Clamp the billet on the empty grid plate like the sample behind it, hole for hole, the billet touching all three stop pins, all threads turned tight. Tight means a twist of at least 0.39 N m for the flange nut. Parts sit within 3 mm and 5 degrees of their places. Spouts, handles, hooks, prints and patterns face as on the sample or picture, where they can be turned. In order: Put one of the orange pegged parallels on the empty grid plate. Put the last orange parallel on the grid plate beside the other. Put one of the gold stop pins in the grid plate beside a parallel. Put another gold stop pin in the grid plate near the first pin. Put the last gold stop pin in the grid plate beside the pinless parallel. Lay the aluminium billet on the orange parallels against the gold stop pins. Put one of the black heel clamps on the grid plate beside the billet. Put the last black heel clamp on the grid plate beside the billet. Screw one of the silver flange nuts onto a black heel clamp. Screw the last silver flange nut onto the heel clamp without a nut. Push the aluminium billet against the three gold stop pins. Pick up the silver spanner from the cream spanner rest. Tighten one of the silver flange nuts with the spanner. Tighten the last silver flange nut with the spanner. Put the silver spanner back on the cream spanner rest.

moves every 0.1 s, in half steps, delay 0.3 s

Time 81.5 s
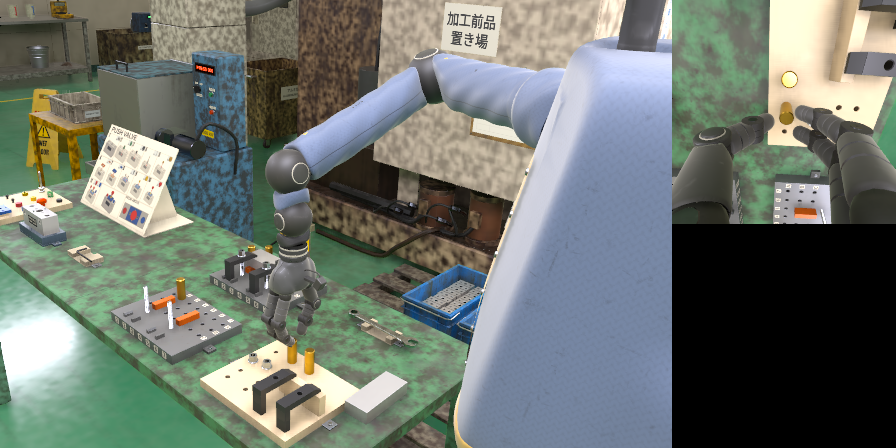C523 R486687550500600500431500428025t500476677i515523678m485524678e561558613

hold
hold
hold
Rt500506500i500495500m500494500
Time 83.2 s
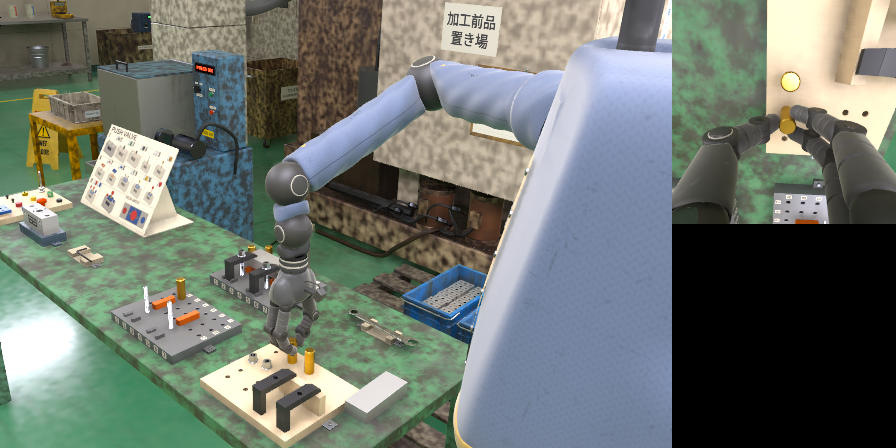C523 R486693550500600500431500428009t500484676i515517678m485515678e561562613

R499484497
R499474497
R498468499
R482460512e500478500
R461458527e490470498
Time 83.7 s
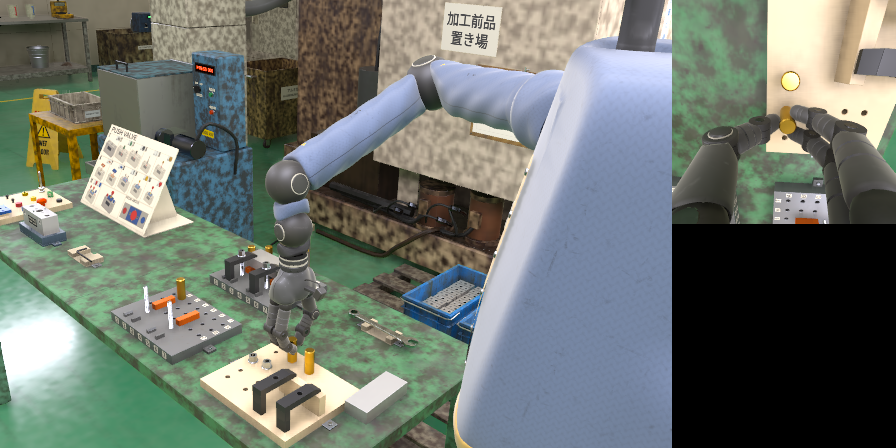C523 R486691550500600500431500428009t500485676i515517678m485515678e561562613

R434458547
R421462556
R412460564
R411468565e462482487
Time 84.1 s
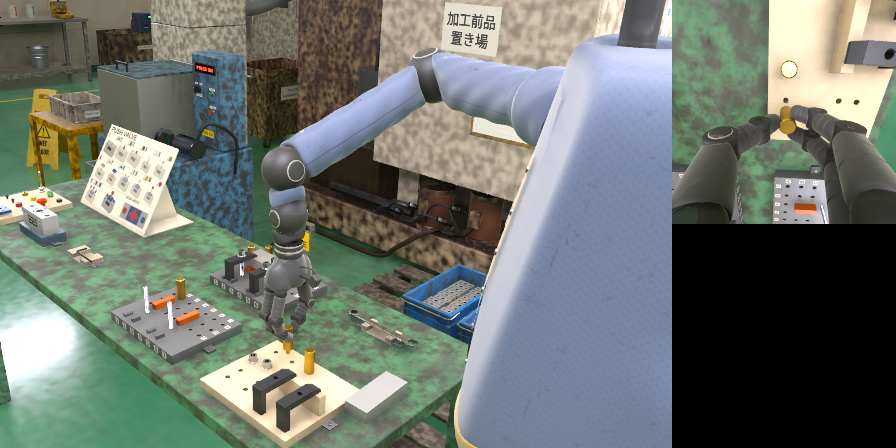C523 R482684553500600500431500428009t500485676i515517678m485515678e560557613

R413472566e456484482
R411474565e452484480
R413478566
R410478567
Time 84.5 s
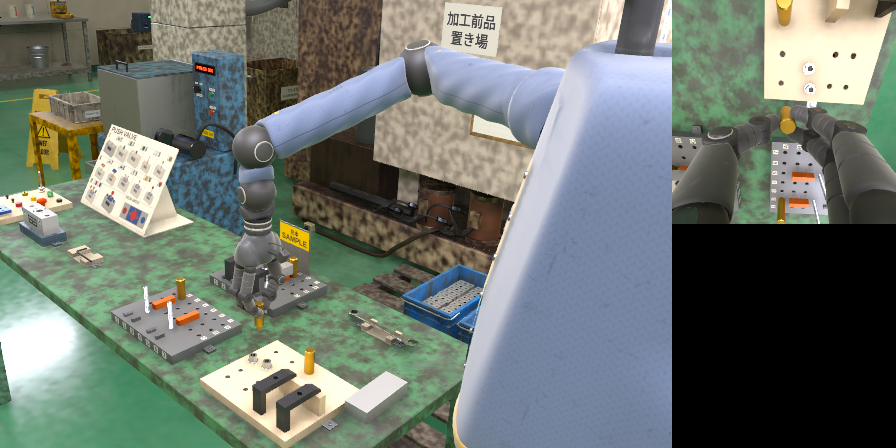C523 R464678566500600500431500428009t500485676i515517678m485515678e554553611

R410482567
R408484566e434500467
R408488566e426502459
R410492567e420508452
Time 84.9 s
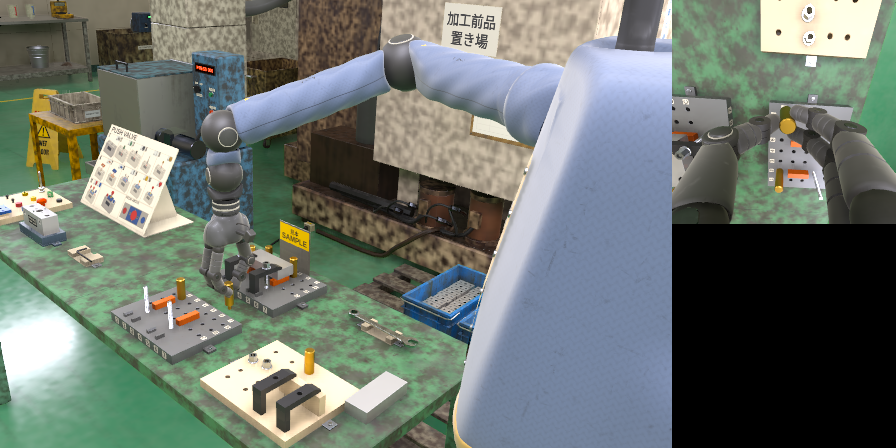C523 R445674580501600499431500428009t500485676i515517678m485515678e543550606

R410498567e414518446
R411502565e405522436
R418514559e400534427
R424522555e397540413
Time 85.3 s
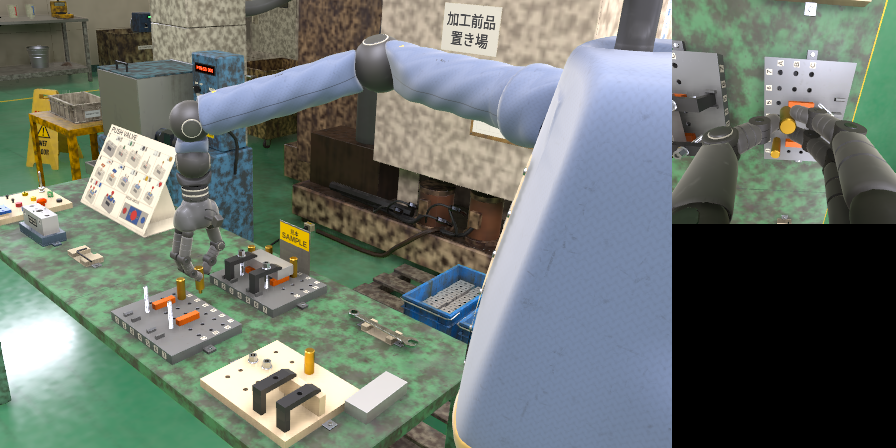C523 R426672595501600499431500428009t500485676i515517678m485515678e529550598

R436534547e400554406
R448542537e408568402
R466546525e423578408
R483540510
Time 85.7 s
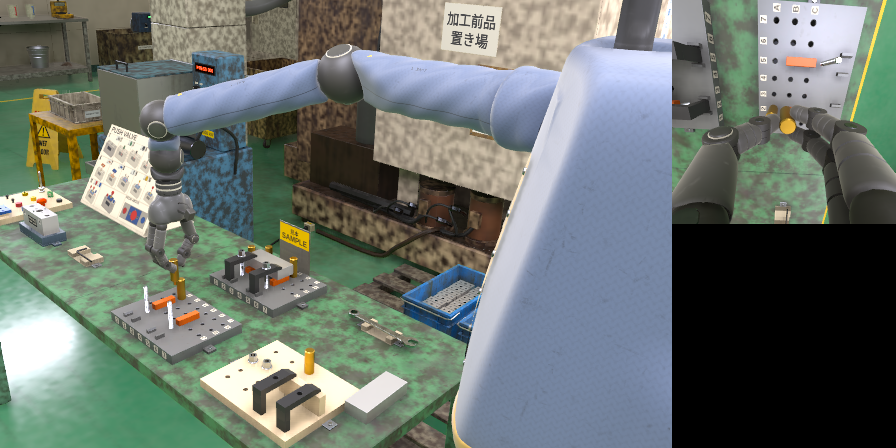C523 R408675608501600499431500428009t500485676i515517678m485515678e510555583

R495524502
hold
R506502496
hold
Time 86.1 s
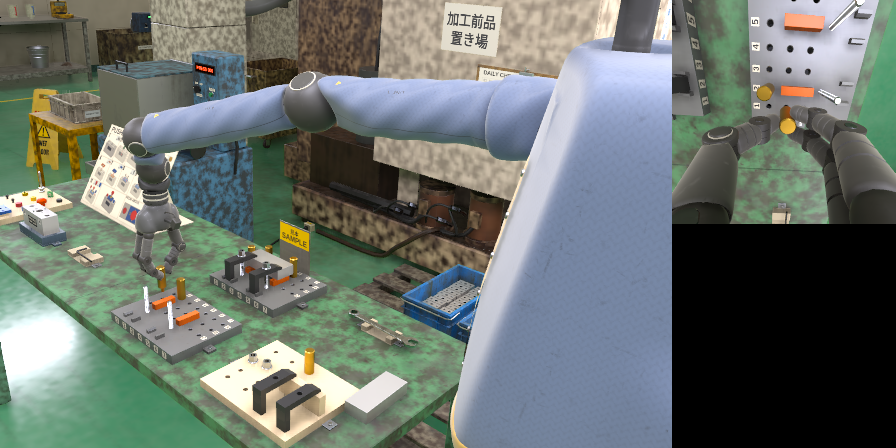C523 R399684614501600499431500428009t500485676i515517678m485515678e496567568

hold
R507496494
hold
hold
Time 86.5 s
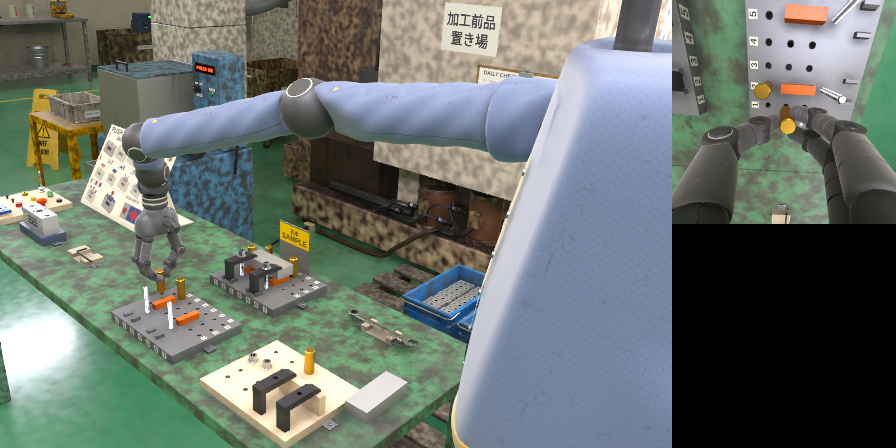C523 R399686615500600500431500428009t500485676i515517678m485515678e495568566

R509504493
R510512491
R510516491
R509514493
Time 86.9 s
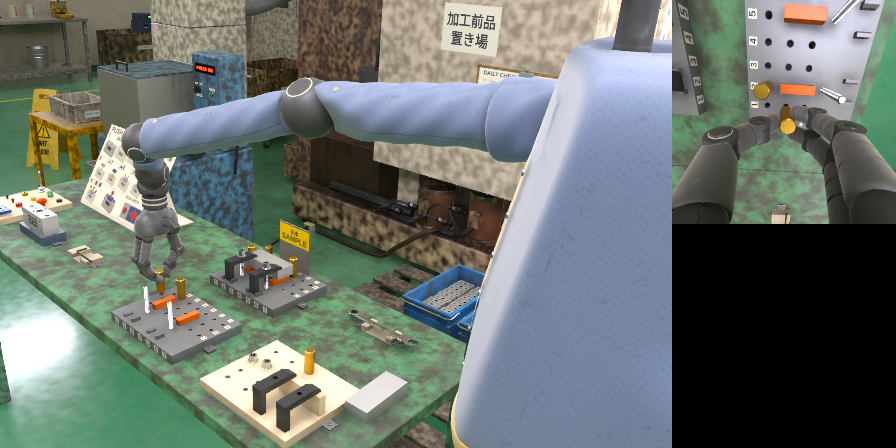C523 R399686615500600500431500428009t500485676i515517678m485515678e495568567

R507512494
R506510496
hold
hold
